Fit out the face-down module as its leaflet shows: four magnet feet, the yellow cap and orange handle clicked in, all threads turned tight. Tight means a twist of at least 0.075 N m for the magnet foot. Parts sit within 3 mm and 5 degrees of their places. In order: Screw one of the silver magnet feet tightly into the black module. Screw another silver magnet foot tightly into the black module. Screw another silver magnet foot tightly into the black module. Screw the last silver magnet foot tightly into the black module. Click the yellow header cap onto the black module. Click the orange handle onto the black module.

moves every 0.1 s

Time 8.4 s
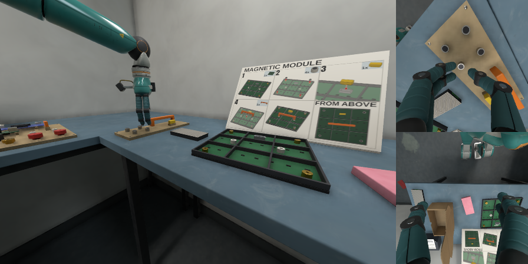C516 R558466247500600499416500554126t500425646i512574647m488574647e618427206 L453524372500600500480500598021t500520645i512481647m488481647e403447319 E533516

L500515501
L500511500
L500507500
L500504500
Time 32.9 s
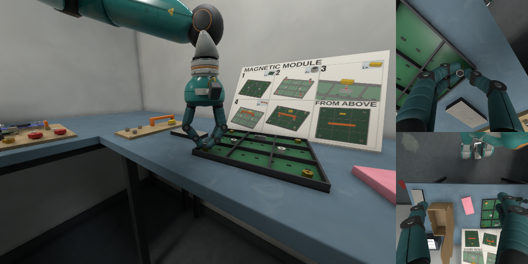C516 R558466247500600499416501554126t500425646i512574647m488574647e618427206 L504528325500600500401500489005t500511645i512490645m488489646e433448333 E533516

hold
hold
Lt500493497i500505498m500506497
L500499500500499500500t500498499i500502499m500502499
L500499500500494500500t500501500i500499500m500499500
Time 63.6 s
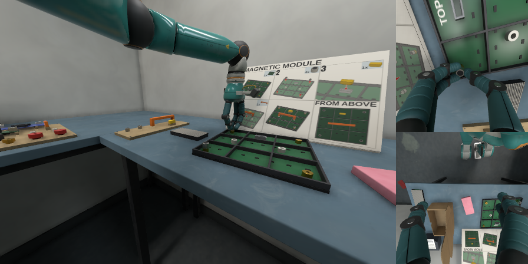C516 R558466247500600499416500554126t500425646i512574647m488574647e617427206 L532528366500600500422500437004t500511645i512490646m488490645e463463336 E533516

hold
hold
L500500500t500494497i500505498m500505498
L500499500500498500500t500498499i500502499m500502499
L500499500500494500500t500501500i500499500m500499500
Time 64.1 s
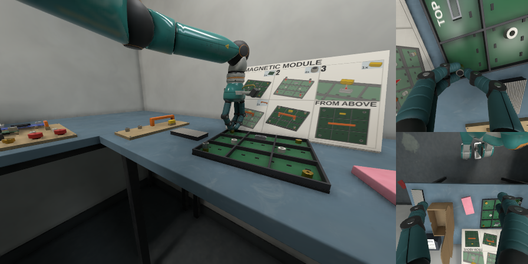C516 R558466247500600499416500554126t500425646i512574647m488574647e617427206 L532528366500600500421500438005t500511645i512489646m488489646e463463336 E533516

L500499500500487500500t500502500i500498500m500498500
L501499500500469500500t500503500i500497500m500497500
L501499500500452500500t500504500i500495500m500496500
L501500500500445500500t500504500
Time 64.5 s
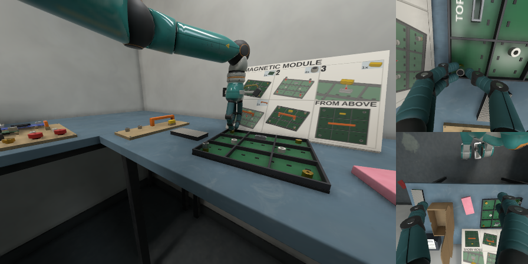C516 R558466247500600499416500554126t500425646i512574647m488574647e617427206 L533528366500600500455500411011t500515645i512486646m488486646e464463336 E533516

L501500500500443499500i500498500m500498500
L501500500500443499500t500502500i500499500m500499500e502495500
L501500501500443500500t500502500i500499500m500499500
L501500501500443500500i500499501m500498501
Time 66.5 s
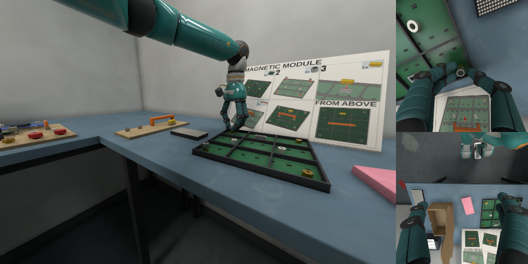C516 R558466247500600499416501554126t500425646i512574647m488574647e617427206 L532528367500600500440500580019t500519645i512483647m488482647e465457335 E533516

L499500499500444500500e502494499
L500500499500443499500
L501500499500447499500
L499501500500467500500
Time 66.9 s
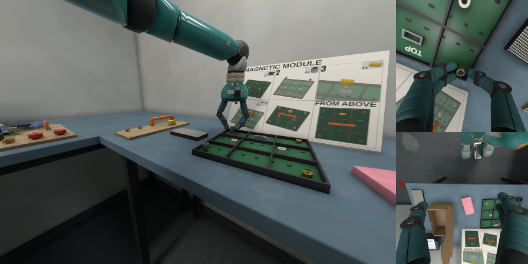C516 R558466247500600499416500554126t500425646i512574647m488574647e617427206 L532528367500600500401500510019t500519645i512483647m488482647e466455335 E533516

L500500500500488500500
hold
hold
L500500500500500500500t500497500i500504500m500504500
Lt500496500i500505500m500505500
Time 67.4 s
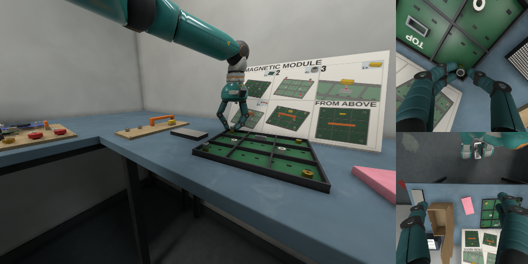C516 R558466247500600499416500554126t500425646i512574647m488574647e617427206 L532528367500600500400500499017t500517645i512484647m488484647e466455335 E533516

Li500505500m500505500
Lt500496501i500505500m500505500
Lt500498501i500501500m500501500
Lt500498499i500503499m500503499
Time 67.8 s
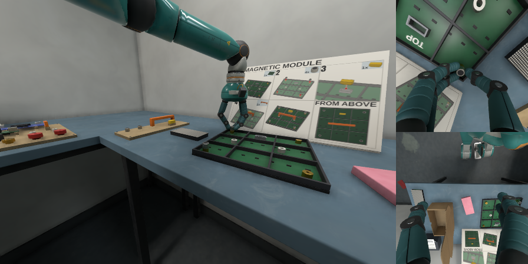C516 R558466247500600499416500554126t500425646i512574647m488574647e617427206 L532528367500600500400500500009t500514646i512488647m488487647e466455335 E533516

L500500500500503500500t500494496i500505497m500506497
L500500501500517500500i500506497
L499500501500532500500t500493496i500507497m500507497
L499499501500544500500t500490496i500508497m500508497
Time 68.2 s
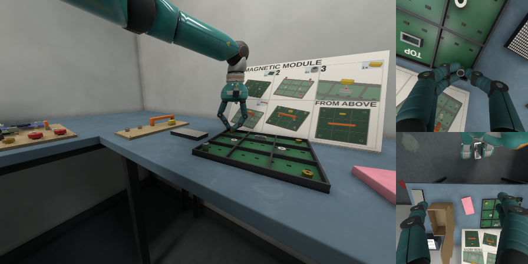C516 R558466247500600499416500554126t500425646i512574647m488574647e617427206 L532528367500600500405500532006t500512644i512490646m488489646e466456335 E533516

L500499501500552501500
L501499502500555501500t500490496i500508497m500509497
L501499502500555500500t500489496
L501499501500555500500i500509497e501500500
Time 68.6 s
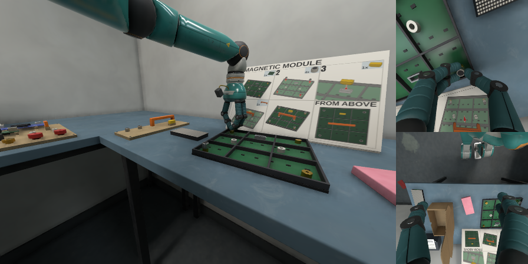C516 R558466247500600499416500554126t500425646i512574647m488574647e617427206 L532528368500600500458500591005t500512644i512490646m488489646e465458335 E533516

L501500501500555500500
L502500500500555500500
L502500500500555501500
L502500500500555501500t500491496i500507497
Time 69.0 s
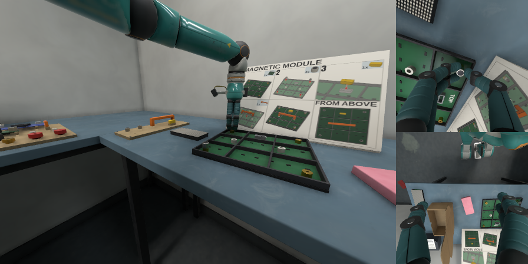C516 R558466247500600499416500554126t500425646i512574647m488574647e617427206 L533528368500600500538500592005t500512645i512490646m488489646e466459335 E533516

L502500499500555500500t500492496m500508497
L501500499500555500500
L501500499500555500500i500506498m500507497
L501500498500555500500
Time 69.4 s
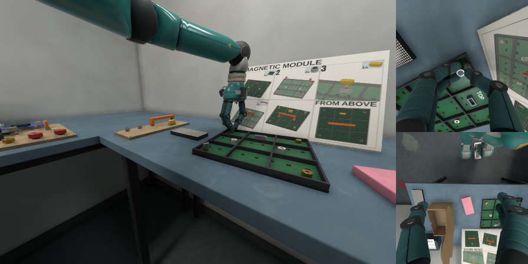C516 R558466247500600499416500554126t500425646i512574647m488574647e617427206 L534528367500600500594500534005t500512644i512490646m488490646e466461336 E533516

L501500498500555500500
L500500498500555500500t500491496i500507497m500508497
L500500498500555500500e498499500
L499500498500555500500
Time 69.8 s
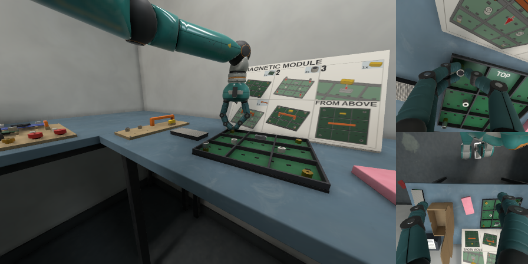C516 R558466247500600499416500554126t500425646i512574647m488574647e617427206 L534528367500600500589500454005t500512644i512490646m488490646e466461336 E533516

L499500498500555500500
L499500499500554501500
L499500499500555501500
L498500499500556500500
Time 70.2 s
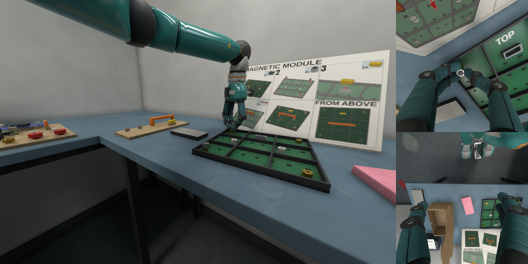C516 R558466247500600499416500554126t500425646i512574647m488574647e617427206 L533528366500600500527500404005t500512644i512490646m488490646e465462336 E533516

L498500499500556500500
L498500500500554500500
L498500500500554500500
L498500500500555501500e499499500
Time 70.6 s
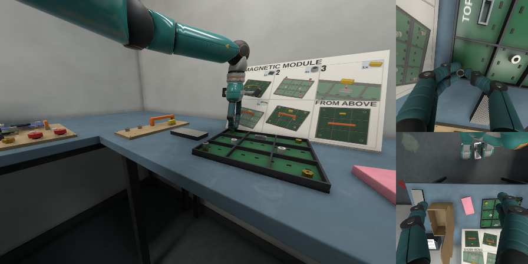C516 R558466247500600499416500554126t500425646i512574647m488574647e617427206 L532528366500600500448501415005t500512644i512490646m488490646e463464336 E533516

L499500501500551501500
L500500501500532500500
L500500501500512500500
hold
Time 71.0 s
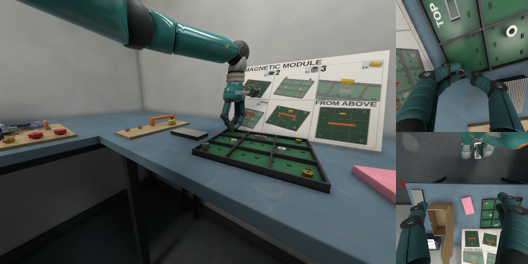C516 R558466247500600499416500554126t500425646i512574647m488574647e617427206 L532528366500600500419500442005t500512644i512491646m488490646e464463336 E533516

L500500500
hold
Lt500493497i500505498m500506497
L500500500500499500500t500498499i500502499m500502499
L500500500500498500500t500501500i500499500m500499500
L500500500500494500500t500502500i500498500m500498500
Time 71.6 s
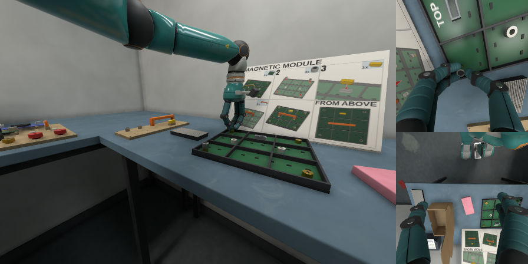C516 R558466247500600499416500554126t500425646i512574647m488574647e617427206 L532528366500600500420500440007t500513645i512490646m488489646e463463336 E533516

L500500500500487500500t500503500i500497500m500497500
L500500500500470500500t500504500i500496500m500496500
L501500500500453500500t500503500
L501500500500445499500t500501500i500497500
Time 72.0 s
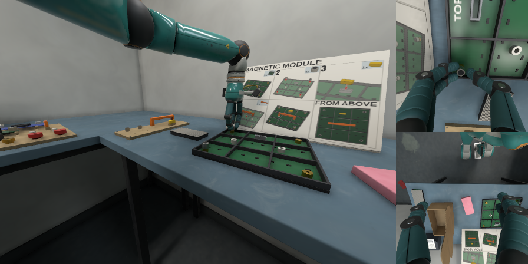C516 R558466247500600499416500554126t500425646i512574647m488574647e617427206 L532528366500600500452500412014t500517645i512486646m488485646e464463336 E533516

L501500500500443499500i500497500m500498500e502495500
L500500500500442500500t500501500m500498500
L501499500500443500500i500498500
L501500501500443499500t500502501
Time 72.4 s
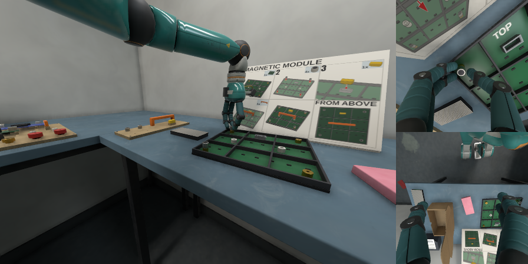C516 R558466247500600499416500554126t500425646i512574647m488574647e617427206 L533528366500600500535500406017t500518645i512483646m488483646e465462336 E533516

L501500501500443499500
L500500501500443500500m500499500
L501500501500443500500
L501500501500443500500
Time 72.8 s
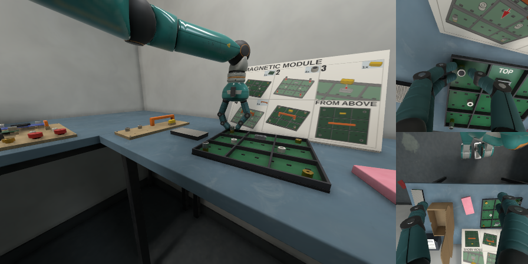C516 R558466247500600499416500554126t500425646i512574647m488574647e617426206 L533528367500600500594500465020t500519646i512483646m488482646e465461336 E533516

L500500501500443500500e502495499
L499500501500443500500
L499500501500443499500i500499501
L499500500500443499500
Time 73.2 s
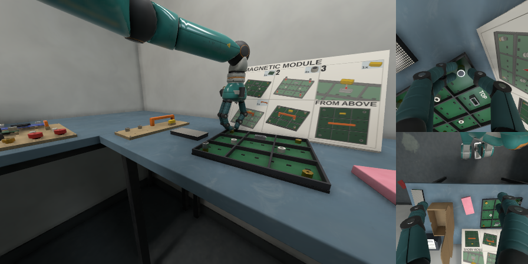C516 R558466247500600499416500554126t500425646i512574647m488574647e617427206 L533528367500600500588500547020t500519646i512483646m488482646e465460336 E533516

L499500500500442500500
L499500501500443500500
L499500501500443500500e500495499
L499500500500443500500
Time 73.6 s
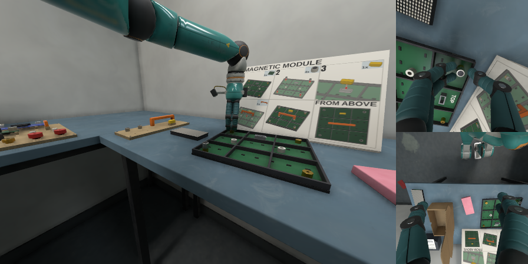C516 R558466247500600499416500554126t500425646i512574647m488574647e617426206 L532528367500600500521500598020t500519646i512482647m488482646e465459336 E533516

L499500500500443500500
L499500500500443500500
L499499499500443500500
L499500499500443500500e501494499
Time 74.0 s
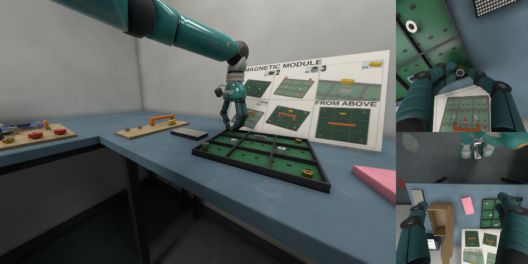C516 R558466247500600499416500554126t500425646i512574647m488574647e617427206 L532528367500600500440500580020t500519646i512482647m488482646e465457335 E533516

L500500499500443499500
L501500499500443499500
L500500499500447500500
L500500499500467500500
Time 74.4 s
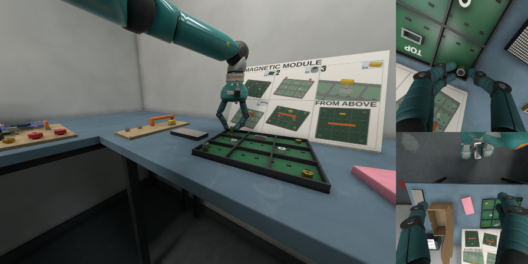C516 R558466247500600499416500554126t500425646i512574647m488574647e617427206 L532528367500600500400500510020t500519646i512482647m488482646e466455335 E533516

L500500499500488500500
hold
hold
Lt500496500i500505500m500504500
Lt500495500i500506500
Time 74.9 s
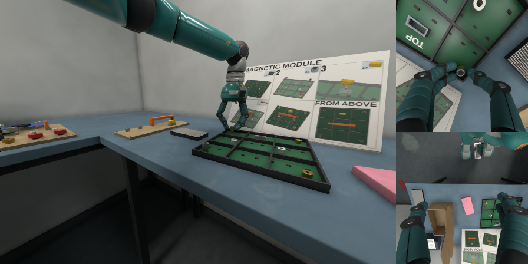C516 R558466247500600499416500554126t500425646i512574647m488574647e617427206 L532528367500600500400500499017t500518646i512484647m488483646e465455335 E533516

Lt500495500i500506500m500504500
Lt500495500i500505499m500505500
Lt500499499i500502499m500501500
Lt500495498i500505498m500503499
Lt500491496i500507497m500505497
Lt500494498i500505499m500503499
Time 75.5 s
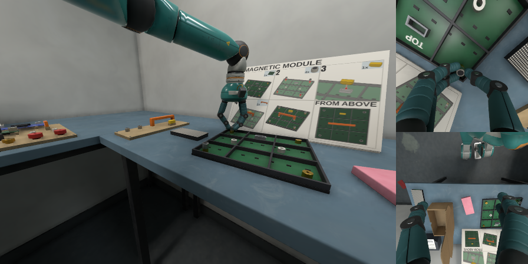C516 R558466247500600499416500554126t500425646i512574647m488574647e617427206 L532528367500600500400500499006t500512645i512489646m488488645e465455335 E533516

L500500500500503500500t500494498i500505499m500504499
L500499501500516500500t500493497i500506498m500504499
L500500501500532500500t500492497i500507497m500505498
L500500501500545500500t500492497m500505498
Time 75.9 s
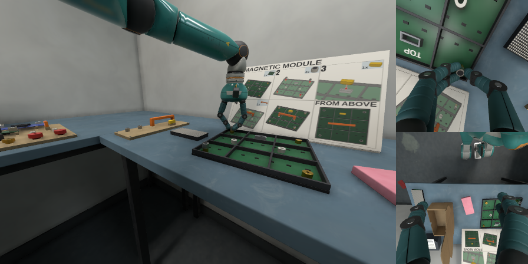C516 R558466247500600499416500554126t500425646i512574647m488574647e617427206 L532528367500600500405500532005t500512645i512490646m488489646e465456335 E533516

L500500501500552500500i500506498
L500500501500555500500e500500500
L500500501500555501500t500492497i500506498m500506498
L501500501500555501500t500491496i500507497
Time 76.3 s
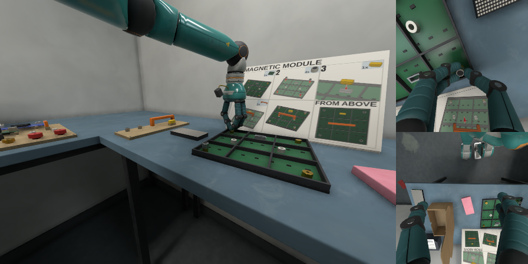C516 R558466247500600499416500554126t500425646i512574647m488574647e617427206 L532528367500600500458500591005t500511645i512490646m488489646e465457335 E533516

L501500501500555500500m500507498
L501500501500555500500
L501500500500555500500t500492497m500506498
L502500500501555500500i500506498
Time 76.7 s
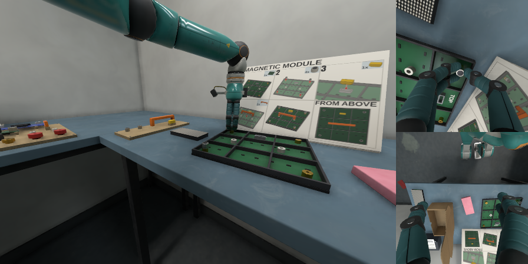C516 R558466247500600499416500554126t500425646i512574647m488574647e617427206 L533528368500600500539500592004t500511645i512490646m488489646e466459336 E533516

L501500499501555500500
L501500499500554501500t500493497
L501500499500554501500i500505498m500505498
L501500499500555500500t500493497
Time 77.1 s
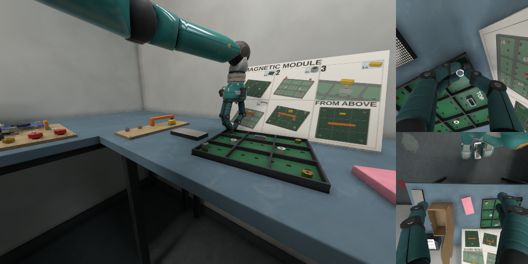C516 R558466247500600499416500554126t500425646i512574647m488574647e617427206 L533528367500600500594500535005t500511645i512490646m488489646e466461336 E533516

L501500498500556500500t500494497m500504498
L500500498500555500500e501499501
L500500498500555500500
L500500498500555500500t500493497m500505498
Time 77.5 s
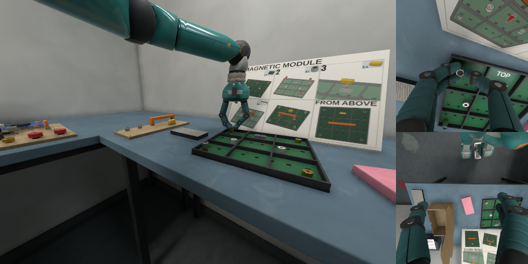C516 R558466247500600499416500554126t500425646i512574647m488574647e617427206 L533528366500600500589500454005t500511645i512490646m488489646e465461336 E533516

L499500499500554500500t500492497i500506498m500506498
L499500499500555501500
L499500499500555501500
L499500499500555500500
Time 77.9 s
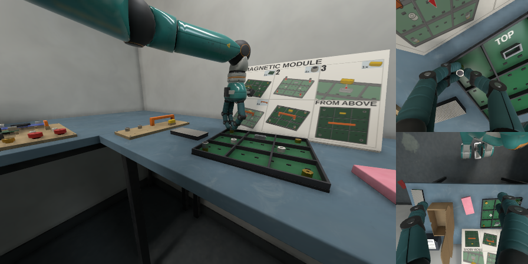C516 R558466247500600499416500554126t500425646i512574647m488574647e617426206 L533528366500600500527500404005t500511645i512490646m488489646e464462336 E533516

L498500500500555500500
L498500500500555500500
L498501500500555501500t500493497e499499500
L498501501500555501500m500505498
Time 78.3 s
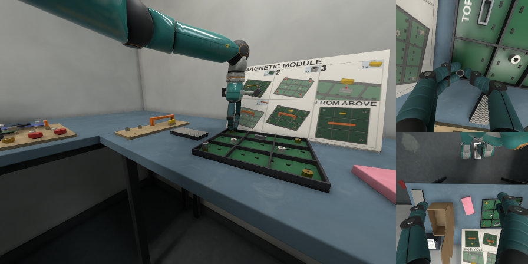C516 R558466247500600499416500554126t500425646i512574647m488574647e617426206 L532528366500600501448500415005t500511645i512490646m488489646e463463336 E533516

L499500501500551501500
L499500501500532500500i500505498
L500500500500512500500
L500500500t500495498i500504498m500504499
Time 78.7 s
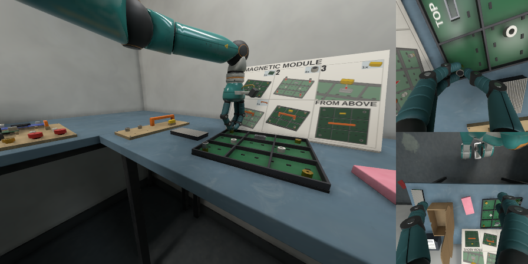C516 R558466247500600499416500554126t500425646i512574647m488574647e617427206 L532528366500600500419500441005t500511645i512490646m488489646e463463337 E533516

Lt500496499i500503499m500503499
Lt500497499m500502499
Lt500499500i500501500m500501500
L500500500500499500500t500501500i500499500m500499500
L500500500500494500500t500502500i500498500m500498500
L500500500500486500500t500503500i500497500m500497500
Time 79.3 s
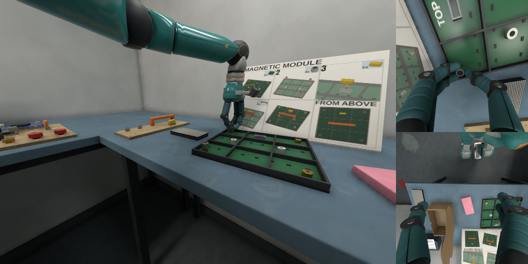C516 R558466247500600499416500554126t500425646i512574647m488574647e617427206 L532528366500600500423500436008t500513645i512489646m488487646e463463337 E533516

L501500500500469500500t500504500i500495500m500496500
L501500500500453500500t500504500i500493500m500494500
L501500500500445499500t500504500i500494500m500496500
L501500501500443499500i500497500m500498500
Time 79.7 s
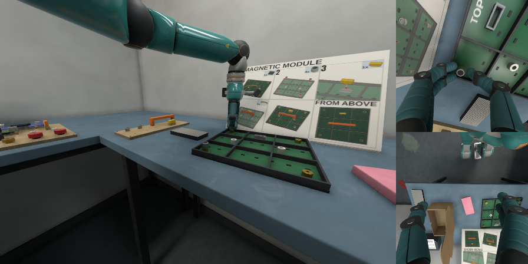C516 R558466247500600499416500554126t500425646i512574647m488574647e617427206 L532528366500600500483500402019t500518645i512482647m488482646e464463336 E533516

L501500501500443500500e503496499
L501500500500444500500
L501500500500443499500
L500500501500443499500
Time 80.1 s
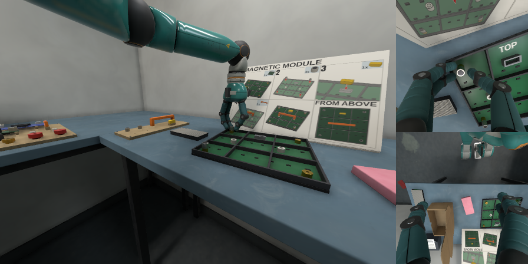C516 R558466247500600499416500554126t500425646i512574647m488574647e617427206 L533528366500600500563500422020t500519645i512482647m488482646e464462336 E533516

L500500502500444500500
L500500501500443500500e501495499
L501500501500442500500
L500499501500443500500
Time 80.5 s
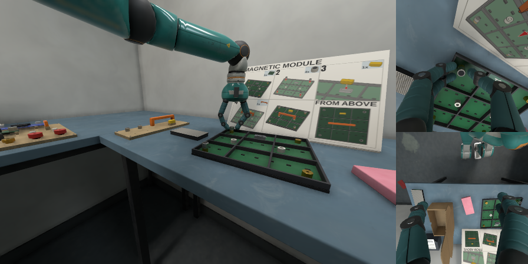C516 R558466247500600499416500554126t500425646i512574647m488574647e617427206 L533528367500600500600500496020t500519645i512482647m488482646e465461336 E533516

L500500501500443500500
L499500501500443499500
L499500501500443499500
L499500501500443500500e501494499
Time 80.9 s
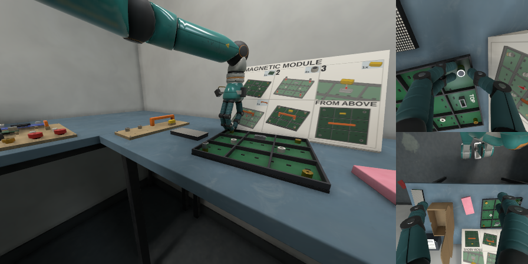C516 R558466247500600499416500554126t500425646i512574647m488574647e617427206 L532528367500600500568500573020t500519645i512482647m488482646e465460336 E533516

L499500500500443500500
L500500500500444500500
L499500500500443500500
L499500500500443500500
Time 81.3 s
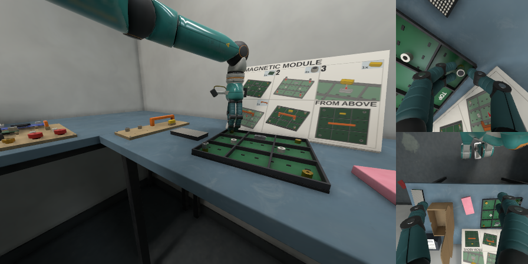C516 R558466247500600499416500554126t500425646i512574647m488574647e617427206 L532528367500600500491500600020t500519645i512482647m488482646e465458336 E533516

L499500500500443500500
L499500499500443500500
L499500499500443500500
L499500499500443499500e499492499
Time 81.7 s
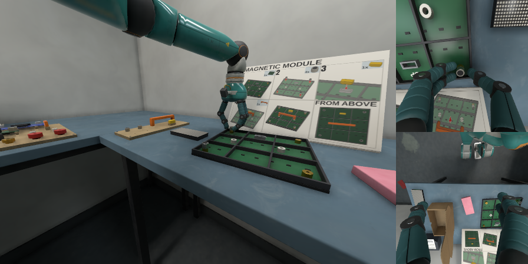C516 R558466247500600499416500554126t500425646i512574647m488574647e617427206 L532528367500600500418500558020t500519645i512482647m488482646e465457335 E533516

L500500499500443499500
L500499499500447500500
L500500499500467500500
hold
